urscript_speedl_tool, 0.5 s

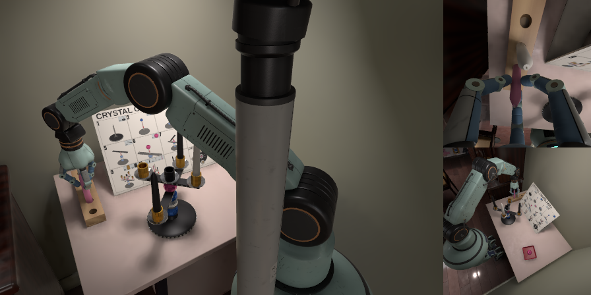R -394 653 657, -1 100 1, 98 0 20, 17, tips 0 -19 145, 13 8 144, -14 8 144. Base. Camera 769, 4 59 80, 100 -7 0

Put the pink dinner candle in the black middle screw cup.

speedl(in_tool([0.000, 0.001, 0.029, 0.00, 0.00, 0.00]), a=5)
rq_move(201)
set_thumb([0.000, 0.000, 0.000])
set_index([0.000, 0.000, 0.000])
set_middle([0.000, 0.000, 0.000])
set_base([0.000, 0.000, 0.000])
